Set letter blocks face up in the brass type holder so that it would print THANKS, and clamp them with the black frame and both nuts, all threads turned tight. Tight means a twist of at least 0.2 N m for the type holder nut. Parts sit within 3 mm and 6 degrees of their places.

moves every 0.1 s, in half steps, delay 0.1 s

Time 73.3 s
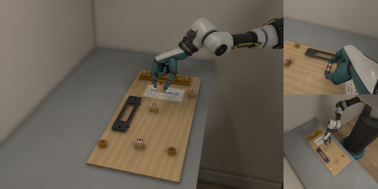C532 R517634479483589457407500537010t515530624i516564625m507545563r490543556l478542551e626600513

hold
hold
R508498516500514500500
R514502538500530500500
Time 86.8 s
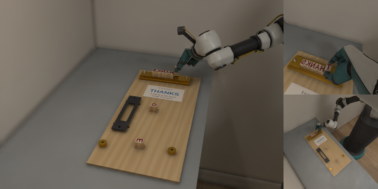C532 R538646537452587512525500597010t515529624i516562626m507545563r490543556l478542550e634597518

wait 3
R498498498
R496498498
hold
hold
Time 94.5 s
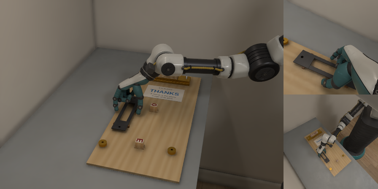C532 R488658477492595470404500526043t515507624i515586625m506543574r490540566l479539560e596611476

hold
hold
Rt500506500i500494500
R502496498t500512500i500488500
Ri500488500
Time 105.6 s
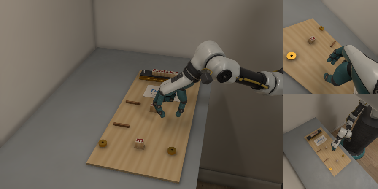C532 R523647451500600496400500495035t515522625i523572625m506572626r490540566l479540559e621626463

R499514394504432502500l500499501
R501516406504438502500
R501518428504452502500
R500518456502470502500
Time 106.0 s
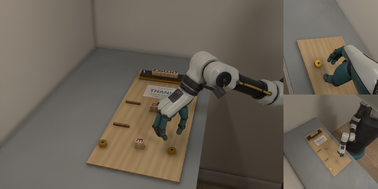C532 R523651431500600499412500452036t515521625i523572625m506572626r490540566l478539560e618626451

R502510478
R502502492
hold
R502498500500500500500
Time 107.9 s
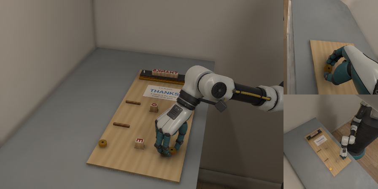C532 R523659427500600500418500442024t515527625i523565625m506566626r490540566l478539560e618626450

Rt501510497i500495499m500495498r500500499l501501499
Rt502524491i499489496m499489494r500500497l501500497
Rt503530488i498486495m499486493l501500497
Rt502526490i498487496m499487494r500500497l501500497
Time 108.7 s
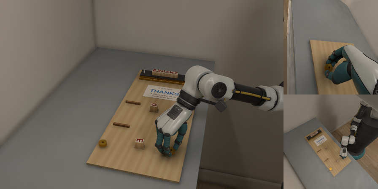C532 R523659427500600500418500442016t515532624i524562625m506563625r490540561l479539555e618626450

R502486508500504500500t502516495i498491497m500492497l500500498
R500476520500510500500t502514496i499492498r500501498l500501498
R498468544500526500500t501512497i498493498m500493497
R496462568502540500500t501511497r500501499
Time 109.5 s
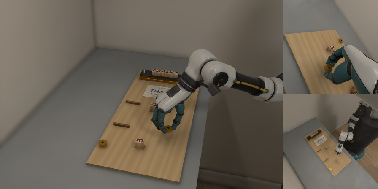C532 R521649449500600500402500480018t515530624i524562625m506563625r490541557l478541551e619625465

R491470610502564500500t501514496i499493498m500493497r500502499
R491472612502564500500t502516495i499492498m500492497
R491476610500564500500
R493476608500564500500
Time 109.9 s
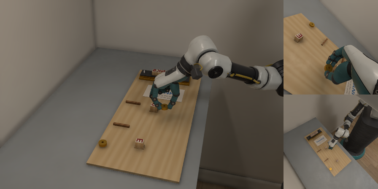C532 R519644471500600500403500524017t515530624i524562625m506563625r490543556l478541551e617621478

R493478590502552500500
R496484566502540500500
R498490532502522500500t501514496m500493497
R500494510
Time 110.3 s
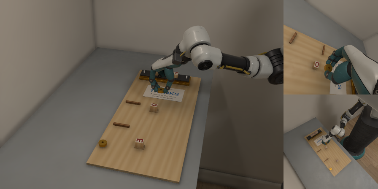C532 R518641488500600500417500555017t515531624i524562625m506563625r490543556l478541551e615618485

hold
Rt501513496
hold
hold
hold
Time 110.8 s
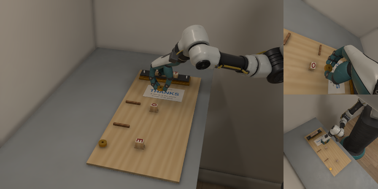C532 R518641489500600500417500556017t515530624i524562625m506563625r490543556l478541551e614618485

R502496498 B500494500
B501484500
B502473500
B503463500
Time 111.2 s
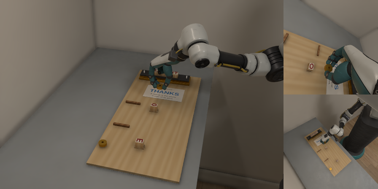C532 R517640492500600501417499556017t515530624i524562625m506563625r490543556l478541551e614618488

B503457500
B503454500
B503453500
B503456500
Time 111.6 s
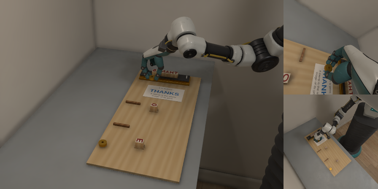C532 R509641513500600500417500556017t515530624i524562625m506563625r490543556l478541551e606618509

B503463499
B502472499
B501483500
hold
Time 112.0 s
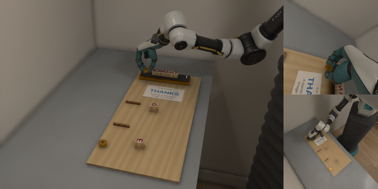C532 R505641525500600500417500556017t515530624i524562625m506563625r490543556l478541551e602618520

hold
hold
hold
hold
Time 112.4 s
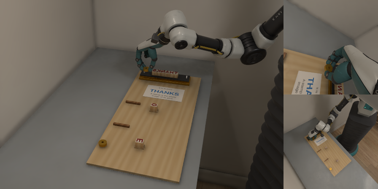C532 R506640524500600501417500556017t515530624i524562625m506563625r490543556l478541551e602618520

hold
hold
hold
hold
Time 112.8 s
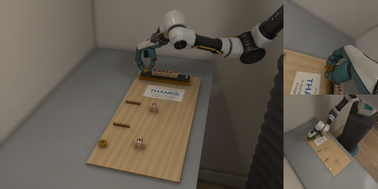C532 R505641525500600500417500556017t515530624i524562625m506563625r490543556l478541551e602618521

hold
Rt501514496i498492497m501494498
R502496504
R500496516
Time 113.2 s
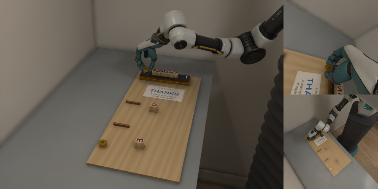C532 R505641525500600500417500556017t515530624i524562625m507563625r490543556l478541551e602618521

R500498534
R500510556
R500520570
R498530572
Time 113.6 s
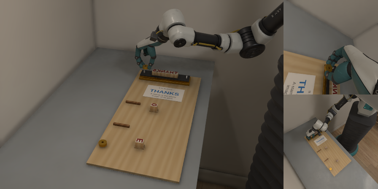C532 R505643535500600500417500556018t515530624i524562625m507563625r490543556l478541551e604613530

R498530562
R500526544500502500500
R500518524
hold
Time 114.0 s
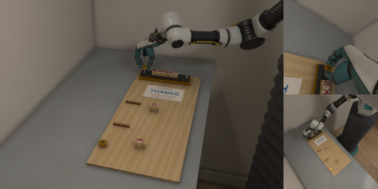C532 R505649545501600500418500557018t515530624i524562625m507563625r490543556l478541551e605610536

R502502500
hold
hold
R500498498
R498502496
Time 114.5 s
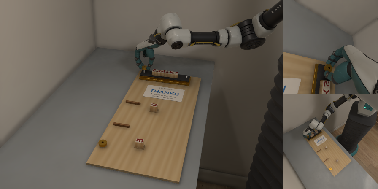C532 R505650545500600500418500557018t515530624i524562625m507563625r490543556l478541551e606610536

R498504496
R500506498
hold
R502500498
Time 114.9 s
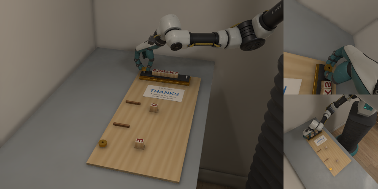C532 R504651545500600500418500557017t515530624i524562625m507563625r490543556l478541551e605611535

hold
hold
Rt501515495m499493497
R502498498
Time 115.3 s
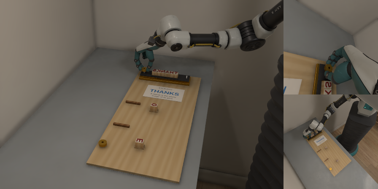C532 R504652545500600500418500557017t515530624i524562625m507563625r490543556l478541551e605611534

R500502498i498491497
R500502500500508502500t502516495m500492497
R500500498500524502500t502517495i498490497
R500498498500550500500t502518495
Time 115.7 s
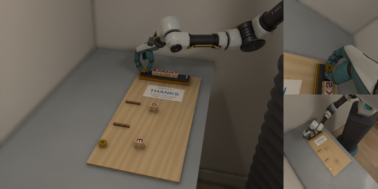C532 R504653545500600500422500562017t515530624i523562625m506563625r490543556l478541551e605612532

R500496498500580500500
R500496498500600500500
R500496498500606498500t503517495i499491497
R500496498500608498500t503515495i499492497m500493497
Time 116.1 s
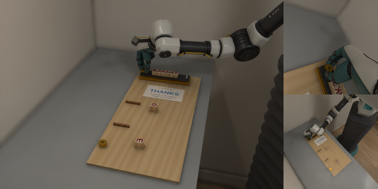C532 R504653545500600499473501596017t514530624i523562625m506563625r490543556l478541551e592614517

R500496498502608498500t503513496i499493498m500494498
R500496498502602500500i499494498
R502494498502586500500
R502496498500574500500t504514496i499493498
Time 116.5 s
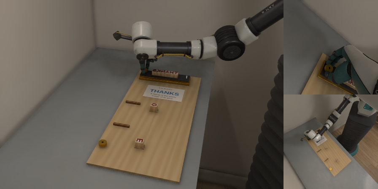C532 R504653545500600500533500594017t514530624i524561625m507563625r490543556l478541551e578607507

R502496498500558500500m500493497
R502494498500534500500
hold
hold
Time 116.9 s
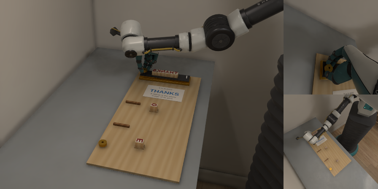C532 R504653545500600500562500578017t514530624i524562625m507563625r490543556l478541551e566596503

R500496498500492500500t503511497i498494498m499494498
R500496498500480500500t501504499i499498499m500498499
R500496498500458500500t500499500i500501500m500501500
R502498498498438502500t500497500i501503500m501503500
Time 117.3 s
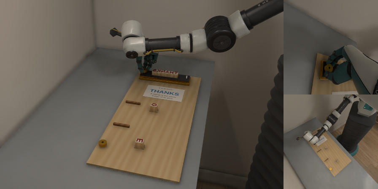C532 R504653545501600500551499586019t515529624i524563625m506565626r490543556l478541551e570600504

R502498500498422502500t500496500i500503500m500503500
R504496500500408500500
R504496500502398500500i500502500m500502500r500499501l500500501
R504496498500392500500i500502500r500498503l500499503
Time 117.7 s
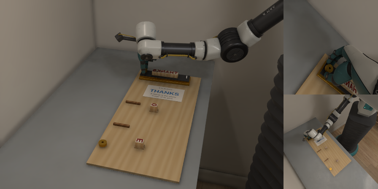C532 R504653545500600500492500600026t514526624i524566625m507568626r490543556l478541551e586613512

R504496498500392502500r500497504l501497504
R502496498498392502500r500499506l501498505
R502498498498394500500r500499504
R500496500498394500500
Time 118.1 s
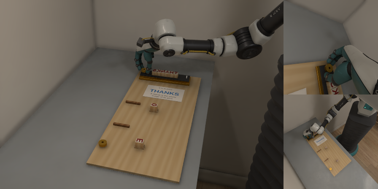C532 R504653545501600500427500568028t514526624i524568625m507569626r490541562l479539556e603613529

R502496498498394502500r500500502l500500502
R502494498498400502500r500500502
R502496500498406502500r500500502l500500502
R500496502498416502500r500500502
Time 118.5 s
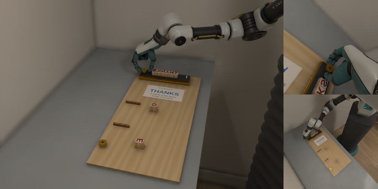C532 R504653545500600501400500504028t514526624i524568625m507569626r490540564l478539558e609602547

R500496502498422500500
R500496500498426500500
R500496500498426500500
R500494502500426500500
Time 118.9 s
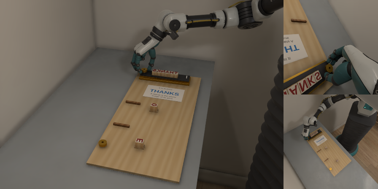C532 R504653545500600500412500453028t514526624i524568625m507569626r490540566l478539559e604595550

R500496500500430500500
R500502496498454500500
R502506496
R502504498
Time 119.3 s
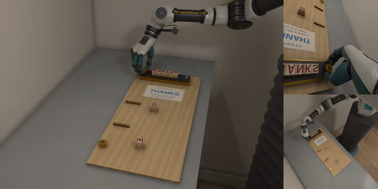C532 R504654545500600500432500427028t514526624i524568625m507569626r490540566l478539559e595595546

hold
hold
R504494500500506500500t501504500i500496500m499494499
R504490500500514500500
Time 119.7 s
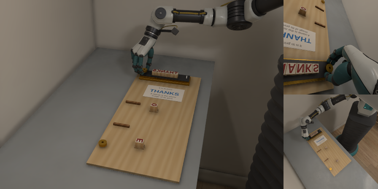C532 R504654545500600500431500427027t514526624i524568625m507568626r490540566l478539559e595595545

R504488500500526502500i500496500
R502492498500538500500t500499500i500501500m500501500
R504494498502554500500t501504499i499499499m500499499r500500499
R502496498502566500500t501507498i499497499m500498499r500500497l501500497
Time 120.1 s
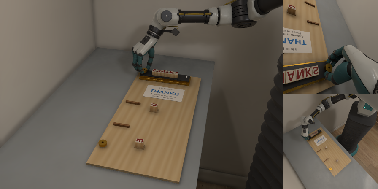C532 R504653546501600500415501448021t515528624i524565625m506564625r490540566l478539559e602594550

R502496496500574500500t501506499
R500496496500576502500t501506499m500497499r500500497
R500496496500578502500r500500497l501501497
R500496496500582500500t501508498i500497499m500496499
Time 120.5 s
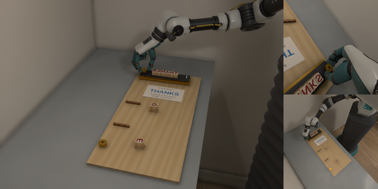C532 R504653546500600500400500497020t514529624i523564625m506563624r490540562l479539556e609600548

R500498498500592500500t502509498i500496499r500500497
R500498498500606500500r500501497l500500498
R500496498502616500500t502510497i499496499m500495498l500500498
R500498498502620498500r500501498
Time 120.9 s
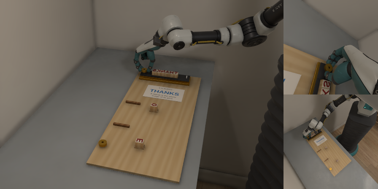C532 R504653546499600499421500561019t515529624i524563625m506563625r490541558l479540553e605612533

R498498498502620498500i499496499r500501498l500501499
R498496498500620498500
R500496498500620498500
R500496498502618498500t503512497m500497499r499501499l500501499
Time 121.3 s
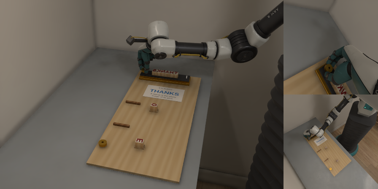C532 R504653546499600499481501598019t514528624i523562625m506562624r490542557l479541552e593615517

R500496498502602498500
R502496498500586498500
R502496500500576498500
R502496498500556498500
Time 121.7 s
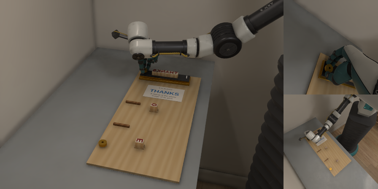C532 R504653546499600501552500585019t513529624i523562624m506563625r490542556l478542551e570600504

Rt504511498m500495499
hold
hold
R504496498498500500500t504510498m499494498
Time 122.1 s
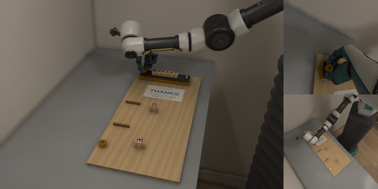C532 R504653545500600501562499579018t514529624i523562625m507563625r490542556l478542551e566596503

hold
hold
R502496500498492500500t502507499i500498500m500496499
R502496500498482500500t500502500i500499500m500499500
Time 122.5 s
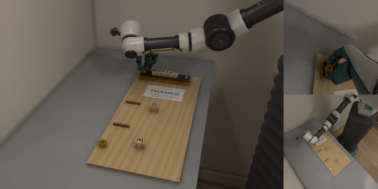C532 R504653545500600500562500579018t515529624i523563625m506563625r490542556l478542551e566596503

R502498498500458500500t500498500i500501500m500502500
R502498498500436500500t500497500i500504500m500504500
R504498498500422500500
R504496500500410500500
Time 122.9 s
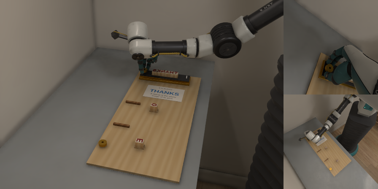C532 R504653546500600500526500597025t515526625i523566625m506566625r490542556l478542551e577607507

R504496498500400500500m500502500r500500503l500499503
R504496498500394500500i500501500r500499504
R504496498500392500500m501501500r501497505l501497504
R502496498500392500500l501498503
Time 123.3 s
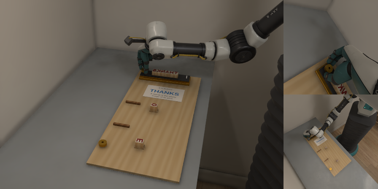C532 R504653546501600501457500590027t515526625i524567625m506568625r490541560l478540554e596615520

R502496498498392502500i500501500r500499503l501499503
R502496498498392502500r500500502
R502496498498394500500r500500502l500500502
R500496498498402500500r500500502l500500502
